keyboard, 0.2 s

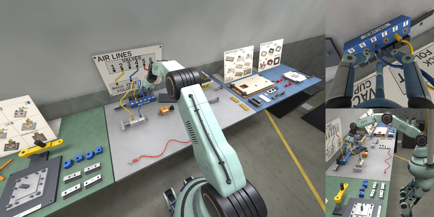R -144 562 677, -38 91 18, -82 -42 38, 29, tips 0 -23 147, 19 11 147, -19 11 147. Base. Head -25 48. Camera 1522, 0 74 67, 100 0 0

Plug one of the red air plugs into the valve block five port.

> d22 r26 s2 l2 x1
